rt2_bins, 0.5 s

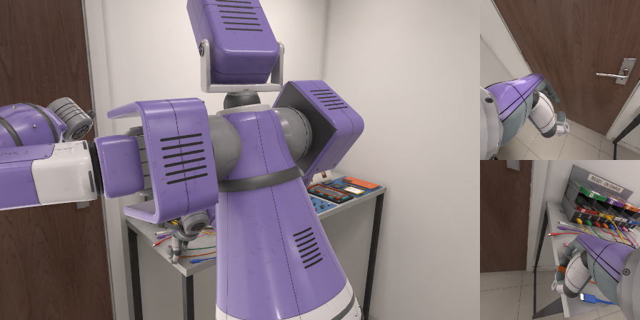R 384 -24 846, 10 22 -97, 87 -49 -2, 7, tips 18 31 106, 18 61 108, 7 45 66, -10 42 58. L 420 262 1132, 24 -25 -94, -71 -71 0, 12, tips 18 -28 106, 18 -66 108, 6 -44 74, -10 -40 66. Base. Camera -469 435 1428, 74 -62 -27, -64 -77 1

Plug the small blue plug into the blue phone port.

0 95 96 143 128 128 156 234 128 128 128 127 129 128 128 128 134 128 127 134 128 128 128 128 128 128 222 128 128 128 128 128 128 128 128 128 128 128 128 128 128 128
